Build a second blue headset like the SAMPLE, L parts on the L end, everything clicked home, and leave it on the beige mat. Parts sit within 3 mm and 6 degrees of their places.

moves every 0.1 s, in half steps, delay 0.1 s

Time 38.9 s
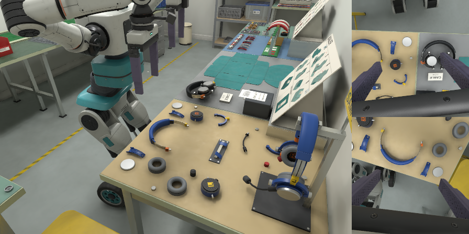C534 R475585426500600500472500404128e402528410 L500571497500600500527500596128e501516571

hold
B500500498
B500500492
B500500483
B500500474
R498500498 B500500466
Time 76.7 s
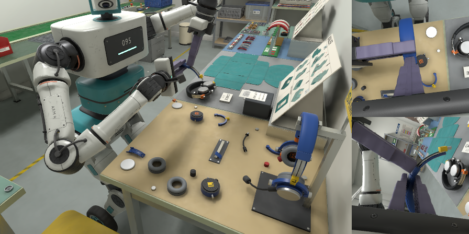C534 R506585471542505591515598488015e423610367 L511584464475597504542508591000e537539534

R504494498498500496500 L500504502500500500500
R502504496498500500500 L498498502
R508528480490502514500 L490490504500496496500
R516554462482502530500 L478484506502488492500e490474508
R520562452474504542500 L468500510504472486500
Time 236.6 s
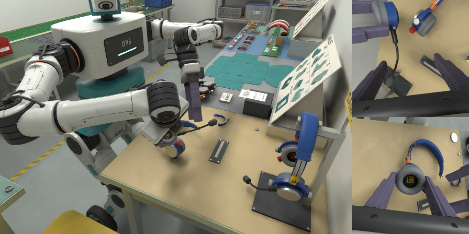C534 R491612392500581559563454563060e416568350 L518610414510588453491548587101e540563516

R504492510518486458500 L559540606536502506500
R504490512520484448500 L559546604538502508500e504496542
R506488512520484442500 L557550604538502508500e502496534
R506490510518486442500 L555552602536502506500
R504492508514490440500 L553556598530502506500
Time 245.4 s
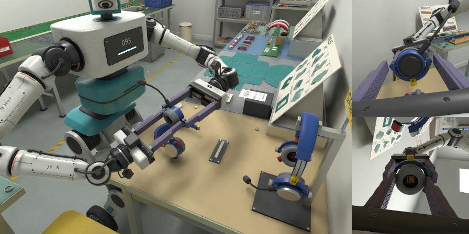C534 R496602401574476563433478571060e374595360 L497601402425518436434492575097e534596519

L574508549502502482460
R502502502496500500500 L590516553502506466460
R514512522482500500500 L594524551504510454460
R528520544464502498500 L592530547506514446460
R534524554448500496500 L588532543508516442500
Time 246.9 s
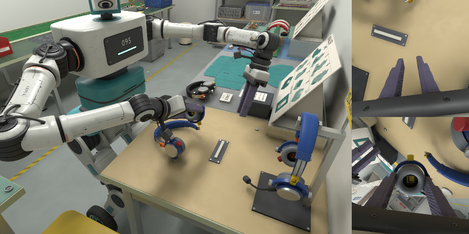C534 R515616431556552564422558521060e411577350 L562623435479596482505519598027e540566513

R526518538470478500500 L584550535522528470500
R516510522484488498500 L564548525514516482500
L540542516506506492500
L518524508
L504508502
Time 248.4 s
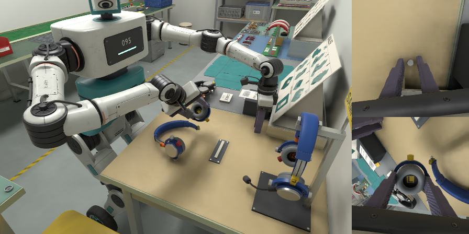C534 R520620439547567558421561493060e429573354 L582647444500600500527501596027e537573503

hold
hold
hold
hold
hold
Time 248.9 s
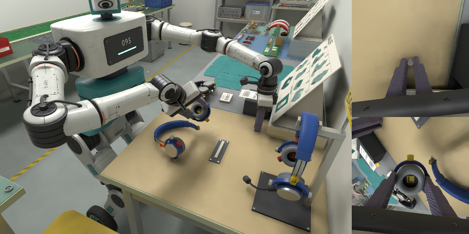C534 R520620439547567558421561493060e429573354 L582647444501600500527500596014e537573504

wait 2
L488470500498494506500
L472438500498486512500
L452426502498472524500
L432430503496458538500
L428438503498452546500
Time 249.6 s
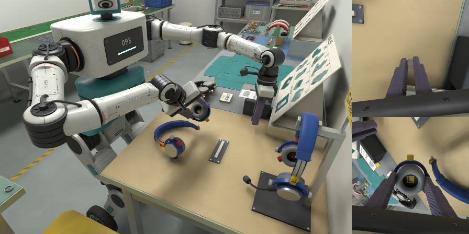C534 R520620439547567558421561493060e429573354 L576636444491600498516504599013e538568506

L430446503502452548500
L432452501508454548500
L432454501510456548500
L428454501514458548500
L424454503516460548500
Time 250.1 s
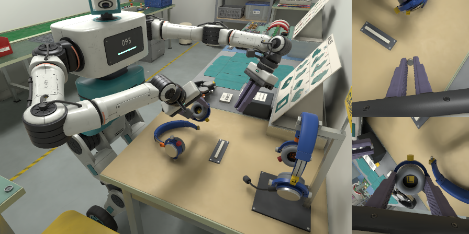C534 R520620439547567558421561493060e429573354 L557621444453587488470497595013e538567508

L412456499518466546500e506516536
L406464497516472540500
L422490495510484524500
L446512494
L470514494
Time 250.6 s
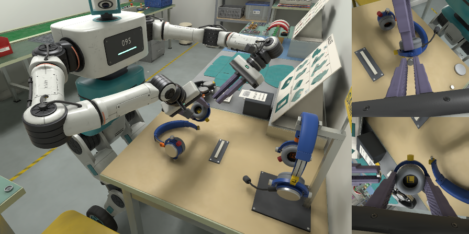C534 R520620439547567558421561493060e429573354 L534612443429568482450469581013e540573517

hold
hold
L500500500500500500500
L500500500
L502502498
L502504498498500502500
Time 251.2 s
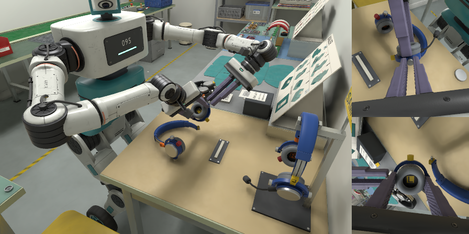C534 R520620439547567558421561493060e429573354 L530613443428567482450469581013e540574519

L500504498
L498504500500498500500
L496504498
R502498500 L494506498
R506492502500502498500 L492508498500502500500
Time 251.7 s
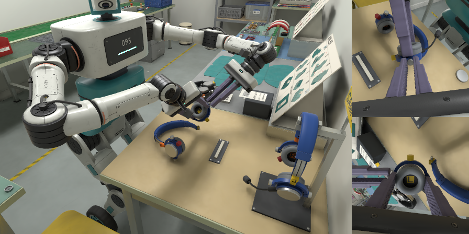C534 R520620439547567558421561493060e429573354 L530615442428567481450469581013e540575519

R514482502502502494500 L488512498
R522470502506502488500 L482516498502502502500
R528460504508504484500 L478520496
R530460504 L476522496
R530460504
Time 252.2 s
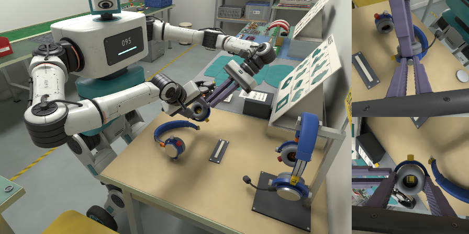C534 R520620439546568557420560493060e430573354 L529615442428567481450469581013e540576519

hold
hold
R522474502506504486500 L482518496
R514484502504502490500 L488514496502502500500
R508494500504502494500 L492510496
R502498500502500496500 L496504498500500500510
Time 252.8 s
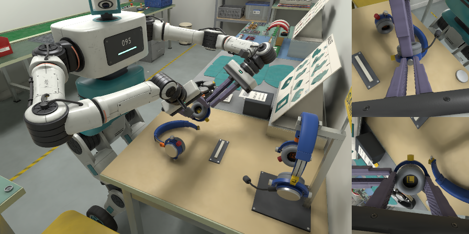C534 R520620439546568557420560493060e429573354 L530615442428567482450468581013e540576519

R500498500502500498500 L498502498
hold
R502498502
hold
hold
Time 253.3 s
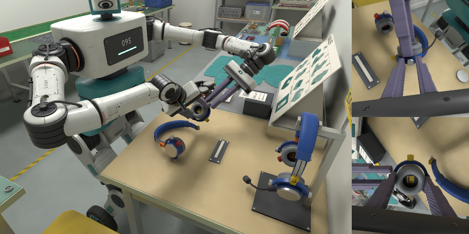C534 R520620439547567558421561493060e429573354 L529615442428567482450468581023e540576519

R498498496
R486482480500502502500
R474468464502506506500e462476484
R478472466510522518500
R488486480518538532500
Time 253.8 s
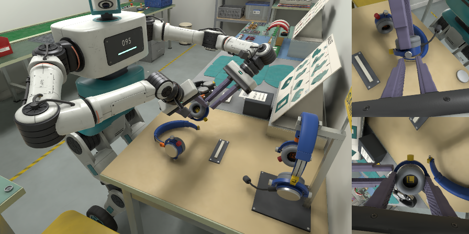C534 R518616435547567557420560496060e425571352 L529615442428567482450468581023e540576519

R492492488522544538500
R494492488522546538500
R494492488522548538500
R494492490522548538500
R494494492520548536500
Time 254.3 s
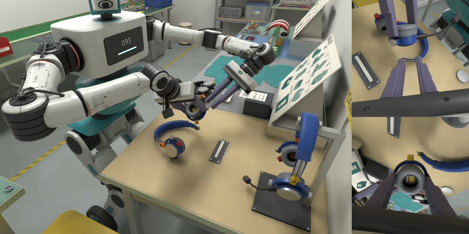C534 R515613430546572552412527540060e423566352 L529615442428567482450468581023e540576519

R496494492520550534500e504474502
R496492492520550534500e504474502
R494492492522550534500e502478502 L502498504500500498500
R496494490520552532500 L514486518502498496500
R496492490520554532500 L526480536508496492503
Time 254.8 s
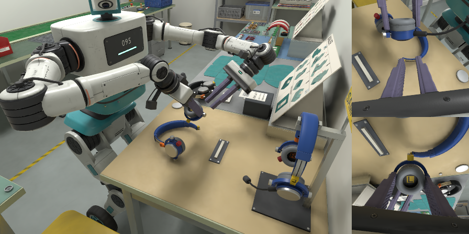C534 R514611428544578545439489578060e424560352 L529615442428567482450469581023e540576519

R494494492520554532500 L512496560522492480500
R496494490520554530500 L491518576534486468500
R494492490518554528500 L483526576538480462500
R496490488518554528500 L481528568538478460500
R496488482518552526500 L481530562536476458500
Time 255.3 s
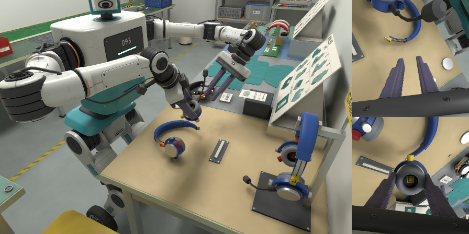C534 R512609425542582538492462592060e425555353 L531616458447584492434465567026e541569534

R498488480516548522500 L480530560532476458500
R512492478510530514500e504486504 L480530560530474456500
R528498478 L481534562528474454500
R522502486 L479540566524474454500
L477546568518476460500
